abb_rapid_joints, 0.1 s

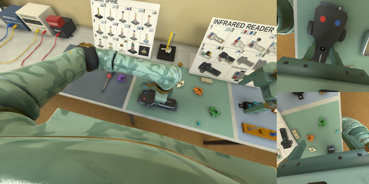R joints 99 74 -95 124 -125 106 -72, 380 -329 1005, 0 0 -100, -100 1 0, 110. L joints 70 8 -95 97 95 -103 32, 362 -32 842, 0 0 -100, 100 -1 0, 42. Torso joints 347. Base. Camera 123 15 1362, 43 11 -89, 25 -97 0
T_ROB_R: MoveAbsJ [98.6,73.5,-95.2,124.5,-124.7,105.8,-72.0], vmax, fine, tool0;
T_ROB_R: g_MoveTo 110.0;
T_ROB_L: MoveAbsJ [70.2,7.8,-94.5,96.6,95.2,-103.0,32.3], vmax, fine, tool0;
T_ROB_L: g_MoveTo 41.6;
Set_torso [347.0];
Set_base [0.0,0.0,0.0];

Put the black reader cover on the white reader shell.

T_ROB_R: MoveAbsJ [97.9,70.6,-95.9,120.7,-124.5,104.2,-77.5], vmax, fine, tool0;
T_ROB_R: g_MoveTo 70.0;
T_ROB_L: MoveAbsJ [70.0,7.9,-94.7,96.5,94.5,-102.8,32.3], vmax, fine, tool0;
T_ROB_L: g_MoveTo 57.5;
